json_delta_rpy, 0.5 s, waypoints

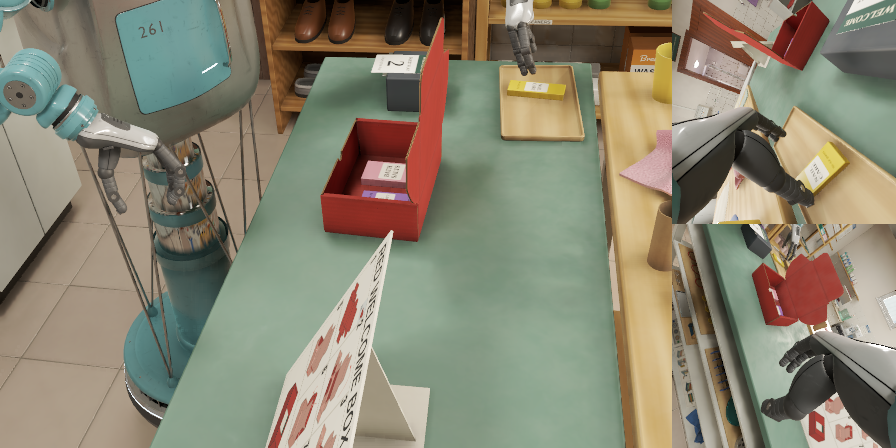R 423 -252 1030, 23 -11 -97, 42 91 0, 56, tips 15 11 124, 21 82 125, 4 82 125. L 465 568 946, 30 13 -94, -52 85 -5, 88, tips 15 5 125, 21 -97 127, 4 -99 125. Base. Camera 1323 -623 1690, -62 49 -62, 66 75 -7

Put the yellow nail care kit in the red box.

{"right": {"position": {"x": 0.0, "y": -0.4, "z": -0.2}, "grip": 0.59, "thumb": {"thumb_x": 0.1, "thumb_y": -0.2, "thumb_z": 0.0}, "index": {"index_x": 0.0, "index_y": 0.1, "index_z": 0.0}, "middle": {"middle_x": 0.0, "middle_y": 0.1, "middle_z": 0.0}}, "left": {"position": {"x": 6.7, "y": 13.2, "z": -6.3}, "rotation": {"roll": 1.5, "pitch": -2.7, "yaw": -2.5}, "grip": 0.90, "thumb": {"thumb_x": -0.1, "thumb_y": -1.5, "thumb_z": -0.5}, "index": {"index_x": 0.3, "index_y": -4.2, "index_z": -1.6}, "middle": {"middle_x": 0.0, "middle_y": 2.5, "middle_z": 0.0}}, "base": {"forward": 0.0, "left": -0.1, "turn_left": 0.0}}
